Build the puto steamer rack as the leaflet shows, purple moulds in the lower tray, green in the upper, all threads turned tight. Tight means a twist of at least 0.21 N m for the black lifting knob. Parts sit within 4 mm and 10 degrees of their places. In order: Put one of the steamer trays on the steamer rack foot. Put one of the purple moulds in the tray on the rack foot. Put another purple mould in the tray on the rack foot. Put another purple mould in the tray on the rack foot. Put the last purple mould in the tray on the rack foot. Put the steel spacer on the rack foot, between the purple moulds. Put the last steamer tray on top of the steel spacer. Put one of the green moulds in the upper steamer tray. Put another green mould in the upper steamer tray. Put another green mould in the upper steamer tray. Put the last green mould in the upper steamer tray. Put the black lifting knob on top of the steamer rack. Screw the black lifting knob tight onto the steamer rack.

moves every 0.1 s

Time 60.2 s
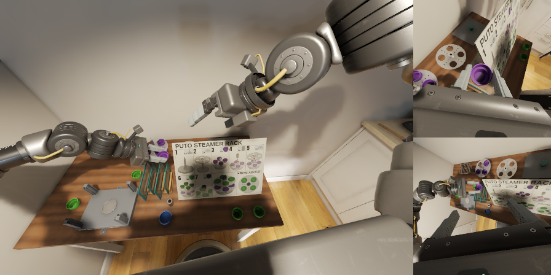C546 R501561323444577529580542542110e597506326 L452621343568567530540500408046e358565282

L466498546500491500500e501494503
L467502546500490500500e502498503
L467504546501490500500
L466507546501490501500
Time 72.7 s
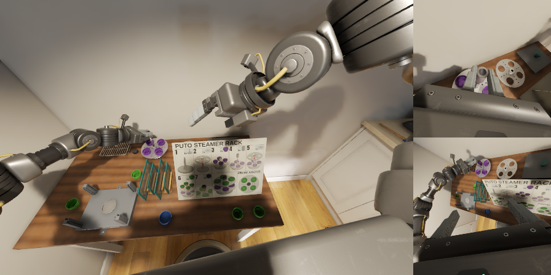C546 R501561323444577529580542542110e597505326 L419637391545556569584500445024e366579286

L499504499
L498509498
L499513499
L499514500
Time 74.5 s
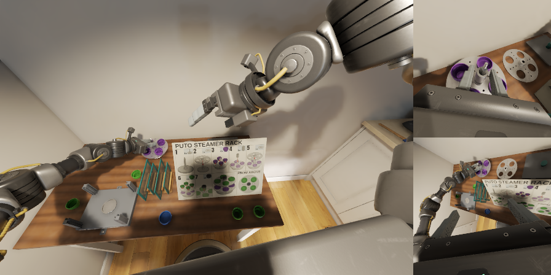C546 R501561323444577529580542542110e597505326 L418657390545556569584500445035e372590287

L495486491
L492477486500501501500
L494472483499504501500
L505473488498506501500
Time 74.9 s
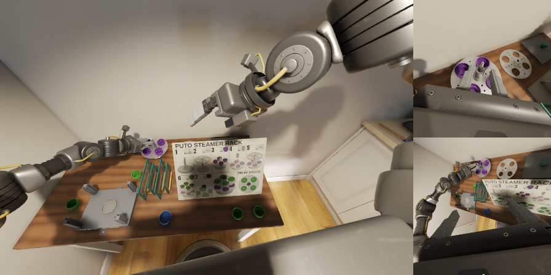C546 R501561323444577529580542543110e597505326 L416649385546557568582500443035e365585283

L520478496498507501515
L536483503498509501500
L547486506498510502500
L552491507498511502500
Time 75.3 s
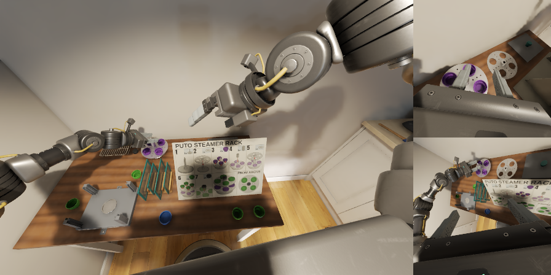C546 R501561323444577529580542542110e597505326 L429640385553560560575500434050e368579289

L554497507498512502500
L552508507498512502500
L550519506498511502500
L545529505498511502500
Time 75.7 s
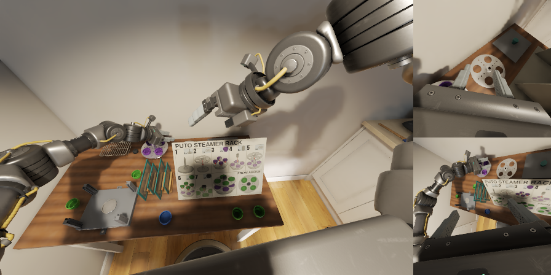C546 R501561323444577529580542542110e597505326 L451644388561563548562500422050e382580301

L541535504499512503500
L533537503499511503500
L525536502499509502500
L515530501499506501500
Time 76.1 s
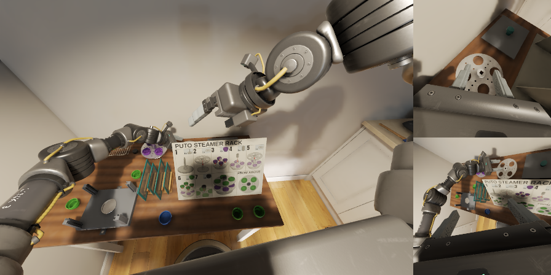C547 R501561323444577529580542542110e596505326 L466659390565566536548500413050e402586309

L508523500500504501500
L502514500
L500507500
L500502500
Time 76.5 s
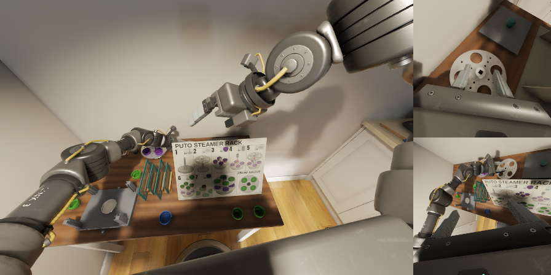C546 R501561323444577529580542542110e597505326 L468666390566567534545500411050e409589310

L500501500
hold
hold
L504506501
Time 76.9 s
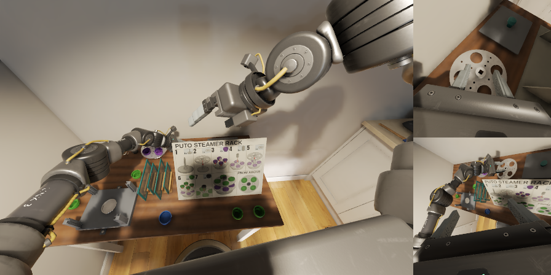C546 R501561323444577529580542542110e597505326 L468666390566567534545500411050e410589310

L507512503
L509518504499500500500
L508519504
L505514502
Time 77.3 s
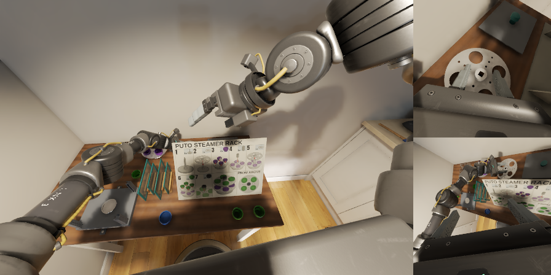C546 R501561323444577529580542542110e597505326 L471673392566567533545499411050e421593311

L502507500
hold
L499500500
L499500501500500500470
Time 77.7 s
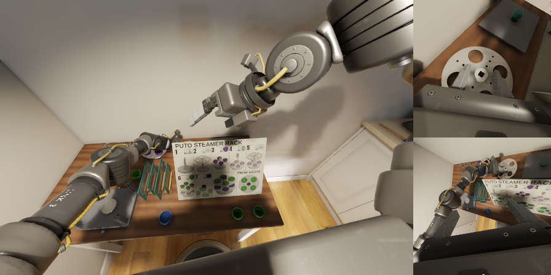C546 R501561323444577529580542543110e597505326 L472675392566567533545500411050e424595311

hold
hold
hold
hold
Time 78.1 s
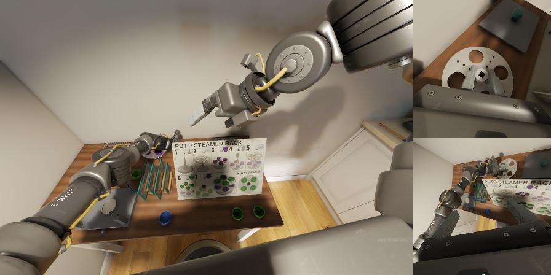C546 R501561323444577529580542542110e596505326 L472675392566567533545500411027e425595311

hold
L499498500
L500491500
L499481500501501500504
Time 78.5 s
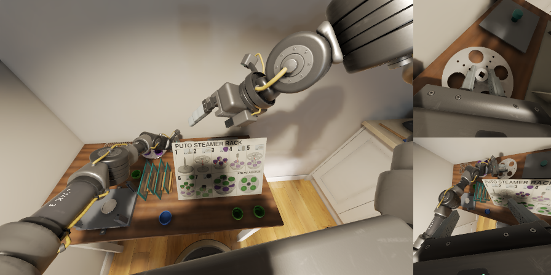C547 R501561323444577529580542542110e596505326 L472674392566567533545500411027e423594311

L493469499
L486459499500501500500
L480451498
L477449498500502499500
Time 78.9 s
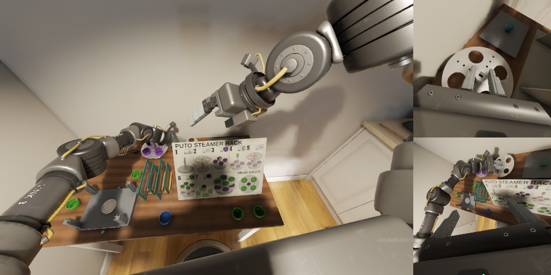C546 R501561323444577529580542542110e597505326 L467658392566567533544500410027e406584312

L472451499
L467456499
L460462499499501500500
L454471498499502500500
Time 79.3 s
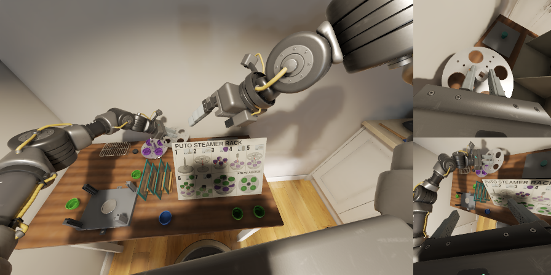C546 R501561323444577529580542542110e597505326 L453639391567567532543500410027e392571309

L449484498500502500500
L446495499
L448503499500501500500
L454507499500501500500
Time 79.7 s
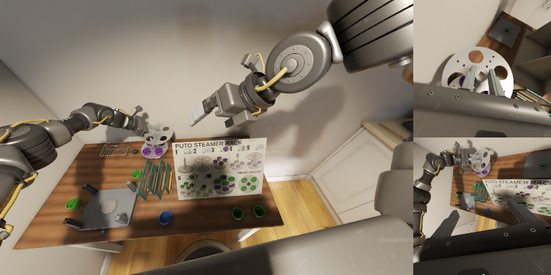C546 R501561323444577529580542542110e597505326 L430636390568567530541500409027e385567306

L466509499500501500500
L477509499
L490507499
L497505500
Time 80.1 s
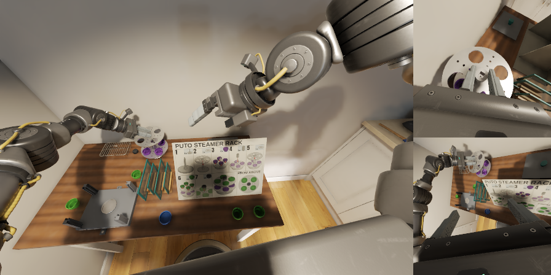C547 R501561323444577529580542542110e597505326 L419639390568567529540500408027e386568307

L500502500
hold
hold
L500505500
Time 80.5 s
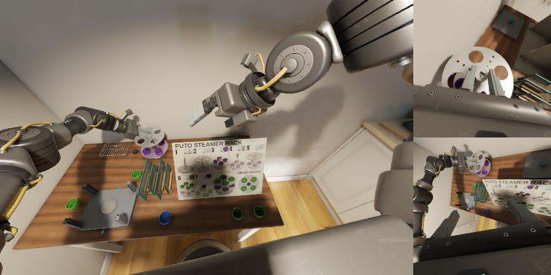C546 R501561323444577529580542542110e597505326 L419640390568567529540500408027e387569307

L500511500
L501514500
L501515500
L500516500
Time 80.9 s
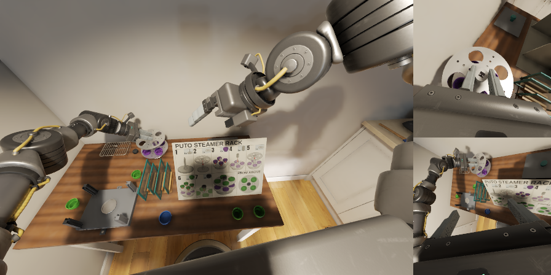C547 R501561323444577529580542542110e597505326 L420646390568567529540500408027e390573308

L500514500
L500510499
L500507500500500500511
hold
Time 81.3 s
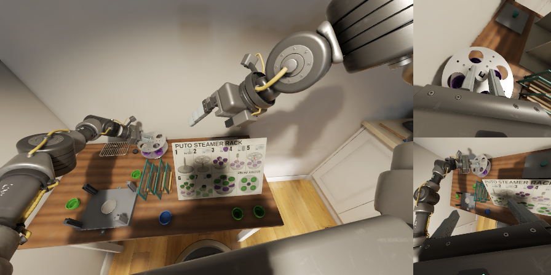C546 R501561323444577529580542542110e597505326 L419651390568567529540500408029e393577309

hold
hold
hold
hold
L496494498
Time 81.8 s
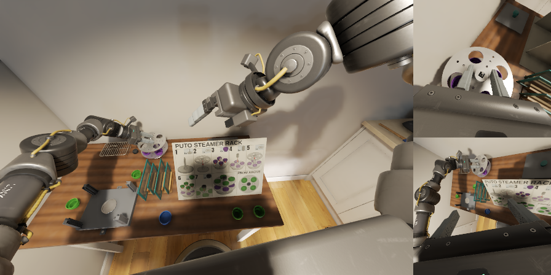C546 R501561323444577529580542542110e597505326 L419651390568567529540500408038e394577309

L492487496
L486480492
L483477489
L484484483499499501500
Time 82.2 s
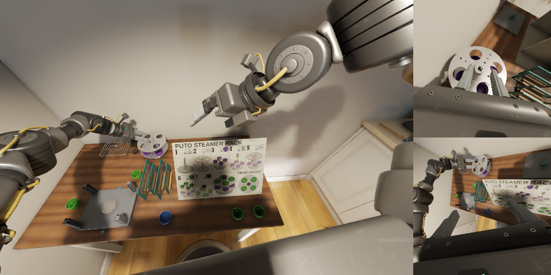C546 R501561323444577529580542542110e597505326 L413642387568567530540500408038e384571305

L487496478499499502530
L489506469499499502500
L489512461499499502500
L489514454499499502500
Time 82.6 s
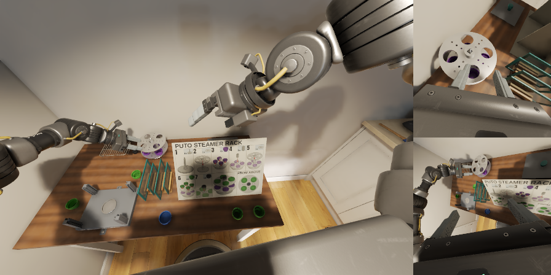C547 R501561323444577529580542542110e597505326 L408646372565570530542500409059e369569293

L488514451499499502500
L488516452499499502500
L489520455499499502500
L491523461499499502500
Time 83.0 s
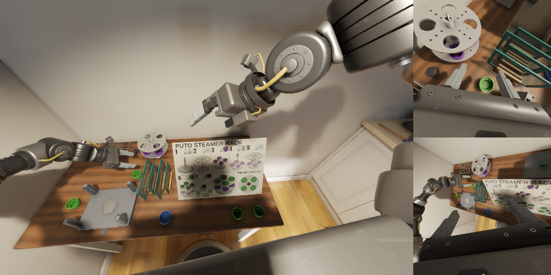C546 R501561323444577529580542543110e597506326 L404653352562573530544500410068e356570277

L492523468499499501500
L494522478499499501500
L497520489
L500513496
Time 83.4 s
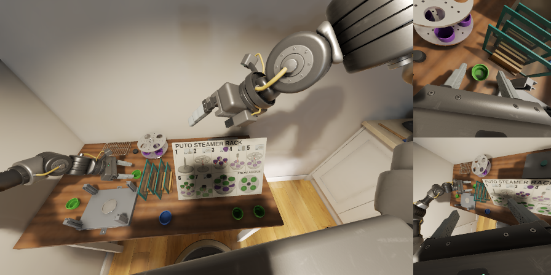C546 R501561323444577529580542542110e597505326 L402662344560574531545500411068e353574270

L500507499
hold
hold
hold
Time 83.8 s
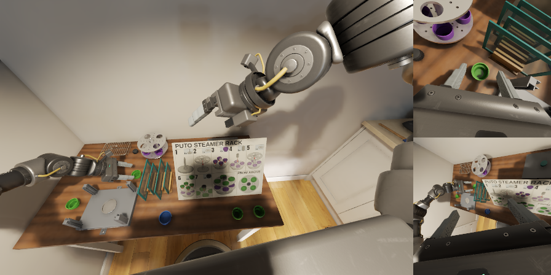C546 R501561323444577529580542542110e597505326 L401663344560574530545500411068e353575270

L504506502
L508513505
L508518505499500501500
L507519504
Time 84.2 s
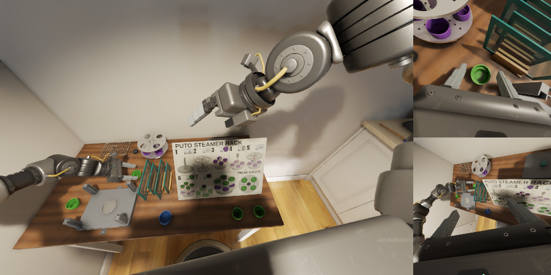C546 R501561323444577529580542542110e597505326 L404669346560574530545500411068e356578273

L504514502
L502507500
hold
hold
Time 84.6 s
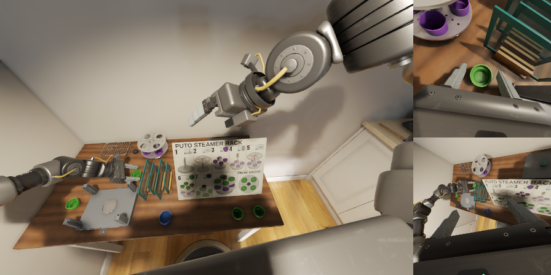C546 R501561323444577529580542543110e597505326 L405672346560575530545500411068e358581274

L500500500500500500476
hold
hold
hold
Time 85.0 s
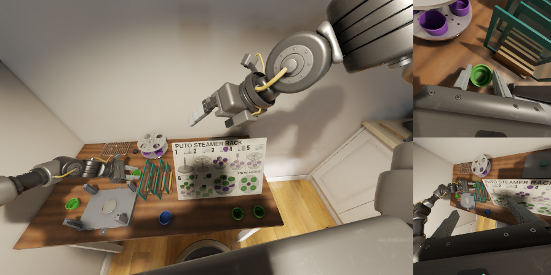C546 R501561323444577529580542542110e597505326 L405672346560575530545500411046e358581274

L500498500
L500492500500499500500
L499485501501498500500
L500479504501495500500
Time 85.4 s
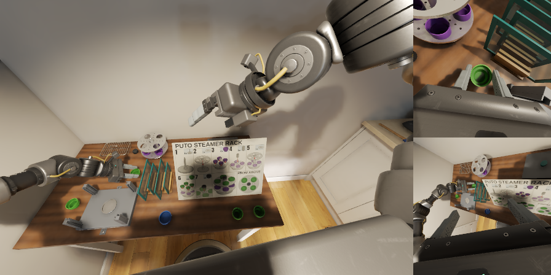C546 R501561323444577529580542542110e597505326 L405668347559574532547500412045e356579273

L501473508500493500500
L501466514500490500500
L503460522500487500500
L504459531500485500500
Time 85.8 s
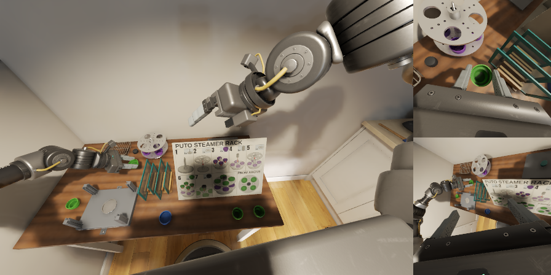C546 R501561323444577529580542542110e597505326 L406653354553574541561500421045e353573271

L506462538500484500500
L507470544500484500500
L507479547500485500500
L506488542500487500500
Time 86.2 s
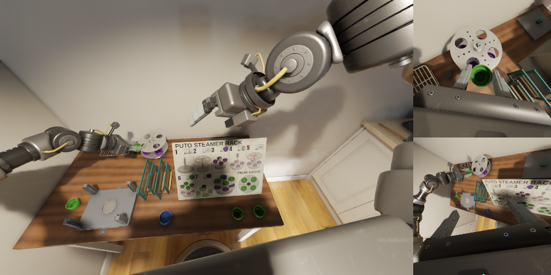C546 R501561323444577529580542542110e597505326 L408641373542574552577500437045e358570279

L505494536500490500500
L503504523500492500500
L502509513500495500500
L500510505500497500500
